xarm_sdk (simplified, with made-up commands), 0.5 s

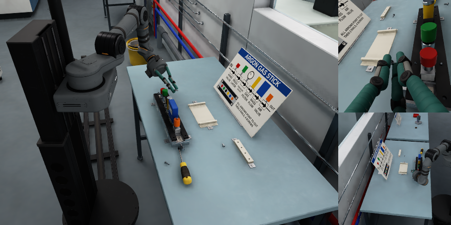R 417 256 84, 53 -76 -38, -63 -65 42, 13. Base. Camera 406 -991 846, -1 81 -59, 100 1 0
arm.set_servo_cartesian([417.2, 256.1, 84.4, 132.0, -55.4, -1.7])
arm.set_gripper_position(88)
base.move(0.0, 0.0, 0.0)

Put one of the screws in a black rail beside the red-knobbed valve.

arm.set_servo_cartesian([373.5, 290.9, 91.9, 102.1, -11.4, 32.4])
arm.set_gripper_position(65)
base.move(0.0, 0.1, 0.0)
